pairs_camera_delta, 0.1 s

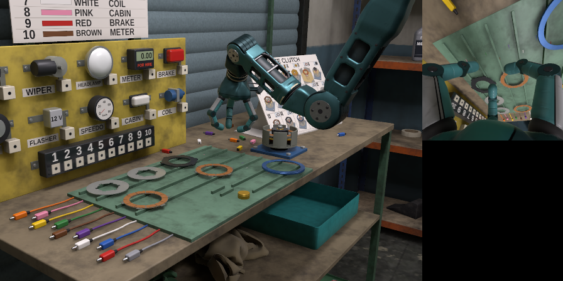R 52 -30 1320, -11 96 25, 4 25 -97, 48, tips 0 -36 142, 27 16 137, -26 15 137. Base. Camera 414, 1 -97 -26

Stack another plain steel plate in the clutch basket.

position x=-36 y=+16 z=-30 rotation rx=+0.5 ry=-3.5 rz=-0.4 grip=-6 thumb thumb_x=+0 thumb_y=+5 thumb_z=-1 index index_x=-1 index_y=-1 index_z=-1 middle middle_x=+3 middle_y=-2 middle_z=-1
